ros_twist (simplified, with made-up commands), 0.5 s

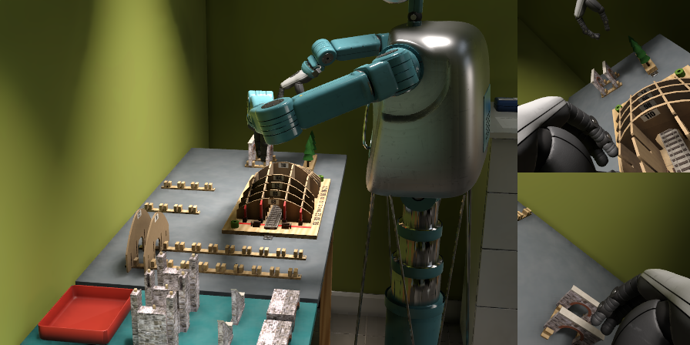R 501 -358 194, 0 0 -100, 100 1 0, 26, tips 15 27 124, 24 67 126, 7 67 126. L 454 48 155, 1 -10 -99, -47 88 -10, 15, tips 15 -32 124, 24 -61 125, 6 -62 125. Base. Camera -295 2091 817, 33 -89 -31, -94 -35 0

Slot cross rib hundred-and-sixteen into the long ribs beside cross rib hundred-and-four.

right_twist: {linear: {x: 0.000, y: 0.000, z: 0.000}, angular: {x: 0.00, y: 0.00, z: 0.00}}
right_gripper: {position: 0.026}
right_thumb: {thumb_x: 0.000, thumb_y: 0.000, thumb_z: 0.000}
right_index: {index_x: 0.000, index_y: 0.000, index_z: 0.000}
right_middle: {middle_x: 0.000, middle_y: 0.000, middle_z: 0.000}
left_twist: {linear: {x: 0.070, y: 0.229, z: -0.013}, angular: {x: 0.03, y: 0.00, z: 0.68}}
left_gripper: {position: 0.015}
left_thumb: {thumb_x: 0.000, thumb_y: 0.000, thumb_z: 0.000}
left_index: {index_x: 0.000, index_y: 0.000, index_z: 0.000}
left_middle: {middle_x: 0.000, middle_y: 0.000, middle_z: 0.000}
cmd_vel: {linear: {x: 0.000, y: 0.000}, angular: {z: 0.000}}
